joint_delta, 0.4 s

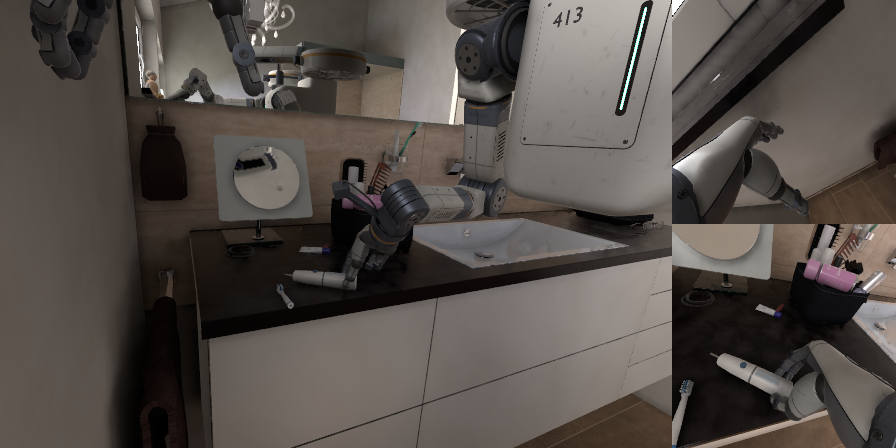R joints -25 13 -14 123 -35 -109 138, 231 -294 24, 31 -19 -93, -52 -85 0, 23, tips 15 26 124, 24 63 125, 6 65 125, -10 42 56, -22 41 51. L joints 85 9 -65 83 47 -98 61, 531 -24 334, 0 0 -100, -100 0 0, 96, tips 15 12 123, 21 -106 124, 4 -106 125, -13 -107 122, -28 -104 102. Torso joints 724. Camera 529 270 293, -41 -88 -25, -91 41 6

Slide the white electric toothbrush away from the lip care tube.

R504484467496473492506486t501522493i498490496m500490496r500499501l500500500
